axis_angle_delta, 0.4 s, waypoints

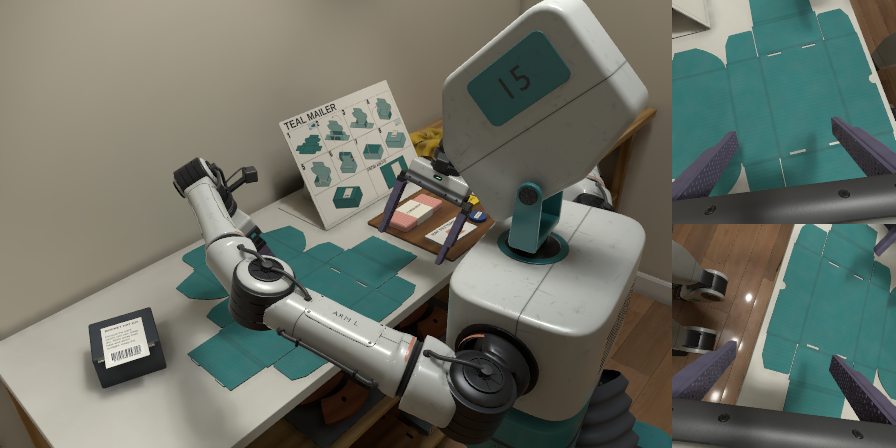R 359 -154 932, 22 38 -90, 97 1 24, 128. L 586 59 921, -10 -41 -91, -97 23 0, 128. Base. Camera -134 737 1606, 52 -67 -52, -81 -59 -5

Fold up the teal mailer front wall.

right position: -0.1 -0.1 0.0; rotation: 0.64 -0.75 -0.14 0.1
left position: 0.0 -0.1 0.0; rotation: 0.94 0.23 -0.24 0.2
base: 0.0 0.0 5.3
